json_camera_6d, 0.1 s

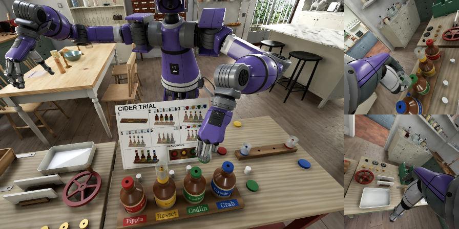R -510 -137 577, 3 78 62, -36 59 -72, 96, tips 15 -12 123, 21 106 124, 4 106 125, -13 107 122. L 100 107 463, 3 78 63, 48 -57 67, 29, tips 15 -25 124, 23 -69 125, 5 -70 125, -10 -43 55. Base. Camera 643, -4 -78 -62
{"right": {"position": [-0.510, -0.137, 0.577], "rotation": [0.934, 0.199, -0.297, -0.356, 0.592, -0.723], "gripper": 0.096, "thumb": [0.015, -0.012, 0.123], "index": [0.021, 0.106, 0.124], "middle": [0.004, 0.106, 0.125], "ring": [-0.013, 0.107, 0.122]}, "left": {"position": [0.100, 0.107, 0.463], "rotation": [-0.878, -0.277, 0.390, 0.477, -0.565, 0.673], "gripper": 0.029, "thumb": [0.015, -0.025, 0.124], "index": [0.023, -0.069, 0.125], "middle": [0.005, -0.070, 0.125], "ring": [-0.010, -0.043, 0.055]}, "base": [0.000, 0.000, 0.000]}

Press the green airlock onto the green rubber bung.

{"right": {"position": [-0.510, -0.137, 0.577], "rotation": [0.934, 0.198, -0.298, -0.356, 0.592, -0.723], "gripper": 0.096, "thumb": [0.015, -0.012, 0.123], "index": [0.021, 0.106, 0.124], "middle": [0.004, 0.106, 0.125], "ring": [-0.013, 0.107, 0.122]}, "left": {"position": [0.078, 0.116, 0.449], "rotation": [-0.874, -0.277, 0.400, 0.485, -0.555, 0.676], "gripper": 0.014, "thumb": [0.020, -0.064, 0.107], "index": [0.021, -0.049, 0.118], "middle": [0.005, -0.050, 0.117], "ring": [-0.010, -0.043, 0.055]}, "base": [0.000, 0.000, 0.000]}
